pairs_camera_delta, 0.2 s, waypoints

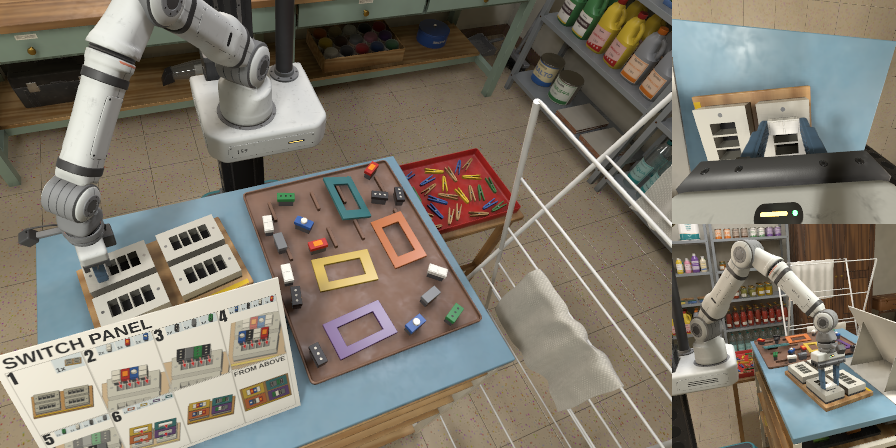R -497 90 932, -21 60 77, -51 -74 44, 44. Base. Camera 1779, 10 -58 -81

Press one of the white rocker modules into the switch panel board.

position x=-3 y=+9 z=+14 rotation rx=+0.4 ry=+0.3 rz=-0.2 grip=-9 | base forward=+0 left=+0 turn_left=+0.0
